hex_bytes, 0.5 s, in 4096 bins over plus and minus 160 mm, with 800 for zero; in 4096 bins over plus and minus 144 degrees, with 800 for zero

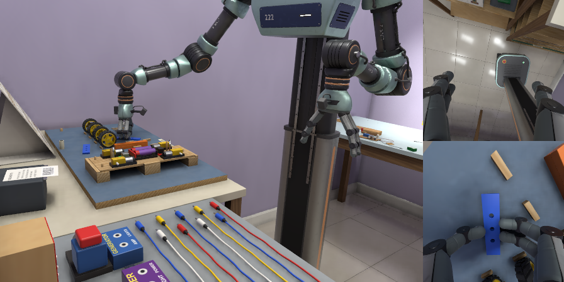R -328 360 1282, 0 100 0, -3 0 -100, 19, tips 0 -21 129, 12 16 130, -12 16 130. L 324 232 852, 0 100 0, -69 0 72, 126, tips 0 75 145, 12 -74 147, -12 -74 147. Base. Camera 379, 1 27 96, 100 -4 0

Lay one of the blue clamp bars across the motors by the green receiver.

7FF7FE74F800800800F9880080E8048007F48048007EC7FD800800800800800800000800800800800800800800800800800800800
